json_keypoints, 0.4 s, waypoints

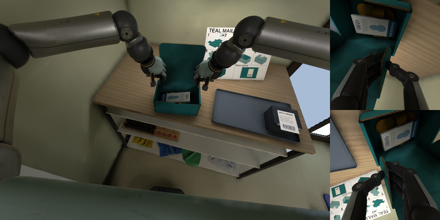R 649 -111 1025, 46 17 -87, 9 97 24, 0, tips 0 -7 144, 23 6 146, 0 7 146, -23 9 147. L 651 88 1026, 46 -20 -87, -4 97 -25, 0, tips 0 8 143, 23 -6 146, 0 -6 146, -23 -6 146. Base. Head 6 54. Camera 130 7 1482, 57 6 -82, 10 -99 0
{"right": {"points": [594.7, -131.7, 1130.0, 648.4, -120.6, 1022.8, 650.3, -101.3, 1027.6], "thumb": [0.0, -7.4, 144.0], "index": [23.0, 5.9, 146.4], "middle": [0.0, 7.3, 146.3], "ring": [-23.0, 8.6, 146.5]}, "left": {"points": [596.7, 112.7, 1130.3, 651.0, 98.1, 1023.8, 651.7, 78.7, 1028.7], "thumb": [0.0, 8.3, 143.4], "index": [23.0, -6.4, 146.3], "middle": [0.0, -6.5, 146.1], "ring": [-23.0, -6.4, 146.2]}, "base": [0.0, 0.0, 0.000], "head": [0.100, 0.951]}

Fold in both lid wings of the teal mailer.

{"right": {"points": [541.4, -131.9, 1085.3, 623.7, -120.6, 998.1, 623.8, -101.2, 1003.0], "thumb": [0.0, 13.3, 133.0], "index": [23.0, -6.6, 140.6], "middle": [0.0, -5.3, 140.3], "ring": [-23.0, -5.8, 140.4]}, "left": {"points": [545.3, 116.0, 1085.0, 628.0, 99.9, 998.9, 627.0, 80.5, 1003.9], "thumb": [0.0, -11.1, 133.1], "index": [23.0, 5.2, 141.0], "middle": [0.0, 3.8, 140.7], "ring": [-23.0, 7.7, 139.1]}, "base": [0.1, 0.0, 0.000], "head": [0.098, 0.950]}
